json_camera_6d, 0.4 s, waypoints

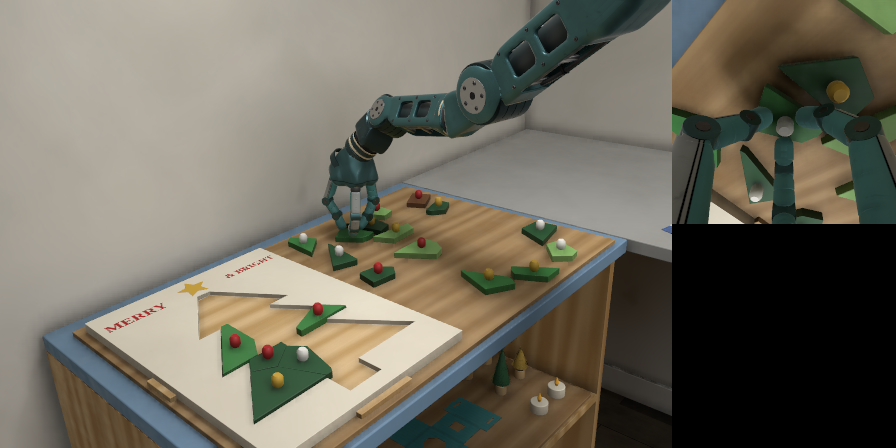R 31 1 1355, -2 91 42, 91 19 -38, 25, tips 0 -21 152, 18 11 152, -18 10 152. Base. Camera 566, -6 -92 -39
{"arm": {"position": [0.031, 0.001, 1.355], "rotation": [0.422, -0.371, 0.827, 0.907, 0.193, -0.376], "gripper": 0.025, "thumb": [0.000, -0.021, 0.152], "index": [0.018, 0.011, 0.152], "middle": [-0.018, 0.010, 0.152]}, "base": [0.000, 0.000, 0.000]}

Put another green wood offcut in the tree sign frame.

{"arm": {"position": [0.031, 0.001, 1.355], "rotation": [0.429, -0.377, 0.821, 0.903, 0.193, -0.383], "gripper": 0.017, "thumb": [0.000, -0.017, 0.152], "index": [0.015, 0.009, 0.152], "middle": [-0.014, 0.008, 0.152]}, "base": [0.000, 0.000, 0.000]}
